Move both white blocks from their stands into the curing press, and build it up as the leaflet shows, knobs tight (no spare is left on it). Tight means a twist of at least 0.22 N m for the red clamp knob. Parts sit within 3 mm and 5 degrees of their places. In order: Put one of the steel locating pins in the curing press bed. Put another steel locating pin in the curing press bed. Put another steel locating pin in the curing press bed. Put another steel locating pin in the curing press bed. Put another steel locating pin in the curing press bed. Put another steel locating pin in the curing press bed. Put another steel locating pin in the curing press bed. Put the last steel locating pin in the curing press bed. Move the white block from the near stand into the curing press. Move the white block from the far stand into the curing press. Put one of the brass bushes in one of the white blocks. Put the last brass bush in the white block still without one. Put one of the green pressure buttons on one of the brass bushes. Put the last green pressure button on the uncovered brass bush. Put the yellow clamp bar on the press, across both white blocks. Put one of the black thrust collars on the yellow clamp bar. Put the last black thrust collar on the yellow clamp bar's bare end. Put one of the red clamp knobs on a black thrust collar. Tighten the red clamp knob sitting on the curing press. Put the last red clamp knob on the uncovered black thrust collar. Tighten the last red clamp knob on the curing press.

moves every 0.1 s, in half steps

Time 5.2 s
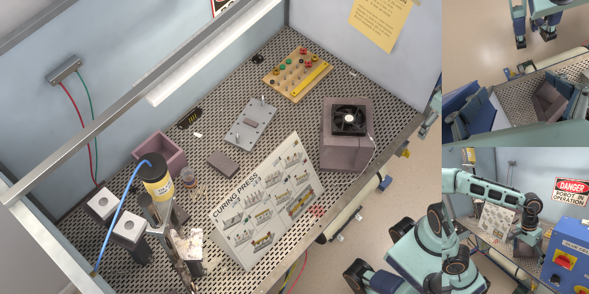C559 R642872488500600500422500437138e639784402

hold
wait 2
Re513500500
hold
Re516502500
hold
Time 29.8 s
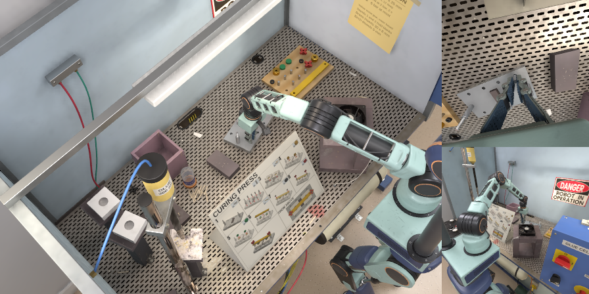C559 R486919513492599507436500423008e538801451

R500520500
R500520500
R500514500
hold
hold
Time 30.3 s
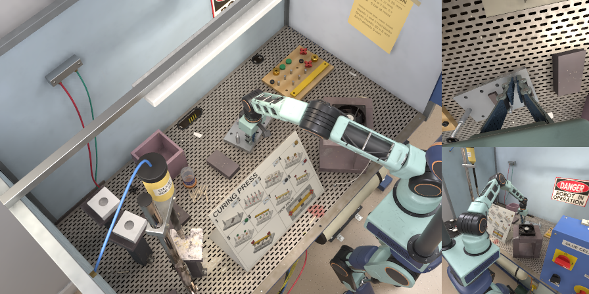C559 R486922513492599507436500423008e537803452

R500504500501500499514
R500504500501500499508
hold
hold
hold
hold
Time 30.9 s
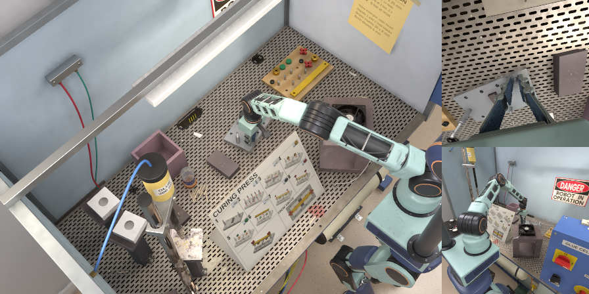C559 R486923514492599508436501423017e537803452

R500482500
R503464503
R510454516500502500500
R521456533500504500500
R538460558501506501500
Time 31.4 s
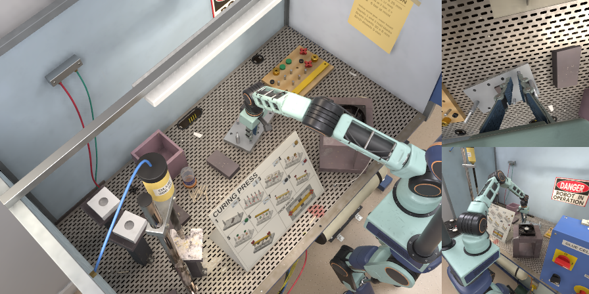C559 R488915516492599508436501424017e539798452

R551462577501508504500
R559470588501510504500e525486543
R560478589503510503505e522496543
R560484592504510501500e524502547
R559488591503510503503e524506550
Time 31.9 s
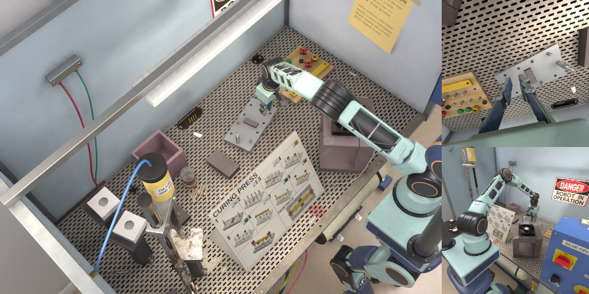C559 R503907538490599511430501429020e547795464

R560490592503512503500
R562494594503512503500
R562496594503510503500
R560500592506510503500
R560504592506510503500
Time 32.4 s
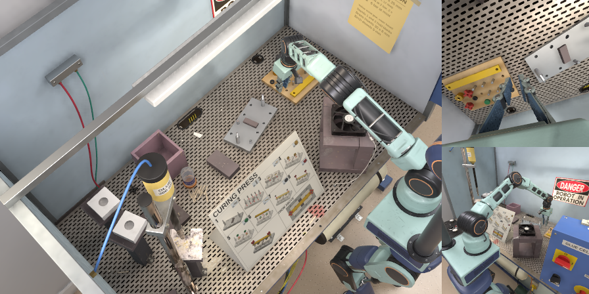C559 R521905565489598515422501437020e555799480

R556508588503508503500
R549518575501508501500
R537528557
R518534530504502501500
R506532509
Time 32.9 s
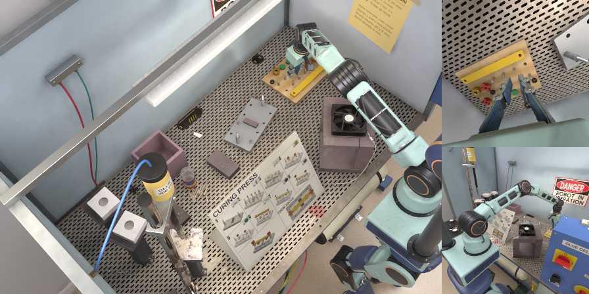C559 R533910583489598516419501442020e562810492

R500518500
R500506500500500500500
hold
hold
R499500499
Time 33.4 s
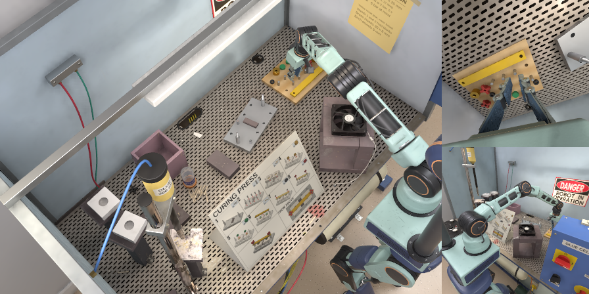C559 R533913583488598517419501442020e562811492

hold
hold
hold
R500510500e493510499
R500524500
R500536500
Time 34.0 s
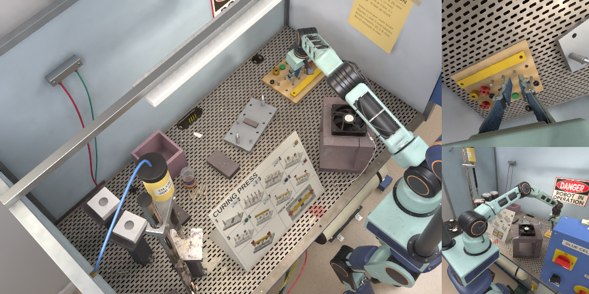C559 R533916583488598517419501442020e561812492

R500540500
R500534500
R500524500
R500512500
R500504500
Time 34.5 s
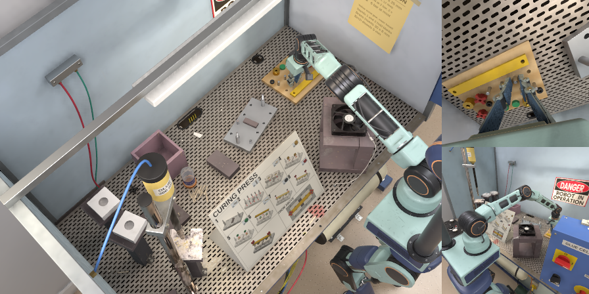C559 R533923583488598517419501442020e561817494

hold
R500500500500500500480
hold
hold
hold
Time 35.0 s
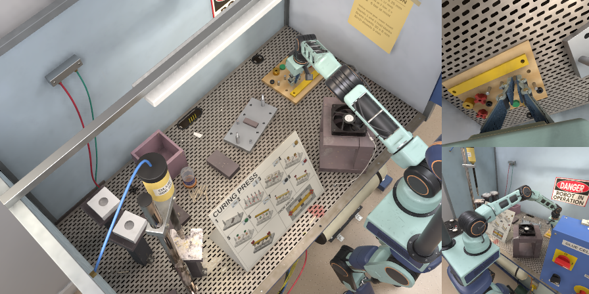C559 R533923583488598517419501442009e561817494

hold
hold
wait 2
R500490500
R500482500
R500472500
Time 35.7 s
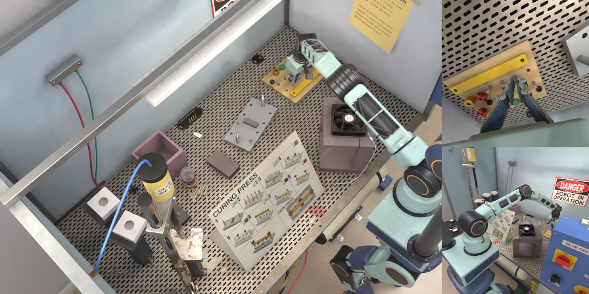C559 R533921583488598517419501442009e561816493

R500468500
R500470500
R500476500
R500488500
hold
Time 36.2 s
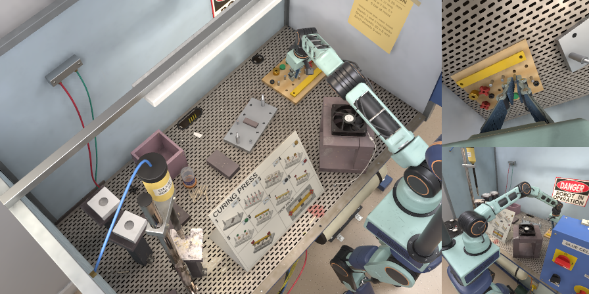C559 R533915583488598517419501442009e561812492

hold
R489498489
R476498473500498500500
R459496450500496500500
R449494432500492500500
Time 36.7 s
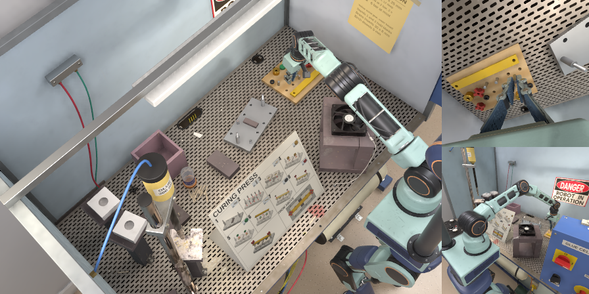C559 R527914577488598517420500441009e558808488

R447490421501492499500e463462443
R444488415499492499500e465464439
R440486413499490499500e469466440
R438486418499490499500e473472445
R432488423500490500500e475482449
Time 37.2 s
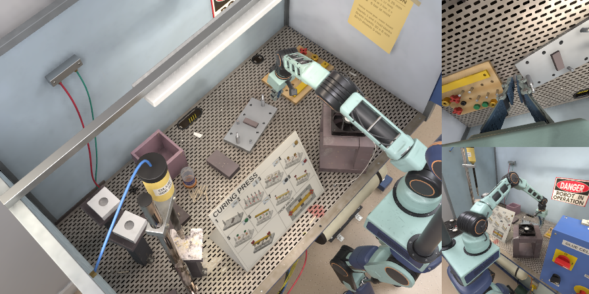C559 R511911554487598517425501434009e549798472

R425488428500490500500e475490452
R421490435499490499500e473502456
R415492440497490500500e473512462
R411494447499490501500
R408494450500490500500
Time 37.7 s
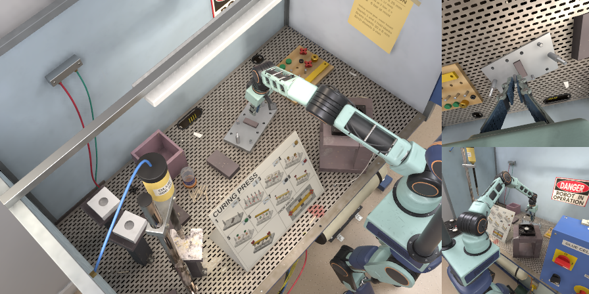C559 R489908537485598515431501427009e542800461

R407498452500492500500
R411504453501492501500
R429516460500494503500
R452526469499496501500
R477532483
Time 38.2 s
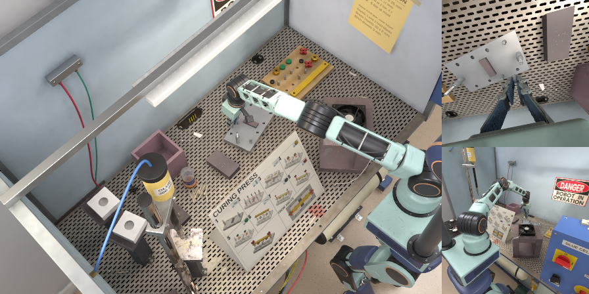C559 R468911526485598514436501423009e536810457

R492530494
R500518500
R501506501
hold
hold
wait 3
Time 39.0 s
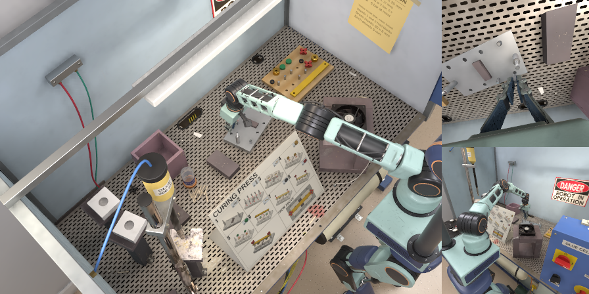C559 R467915525485598514436501423009e535813457

R500508500501500501500
R500518500
R500520500
R499516501
R500512500
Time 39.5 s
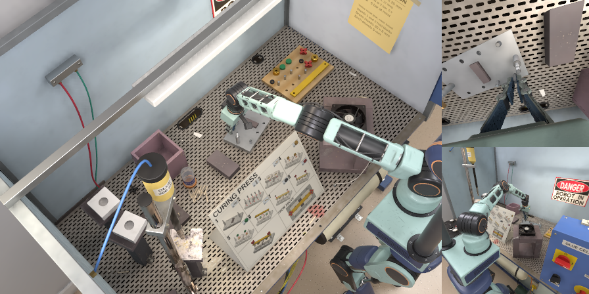C559 R467919525484598514436501423009e534815458

R500514500
R500520500
R499520501
R501510501
hold
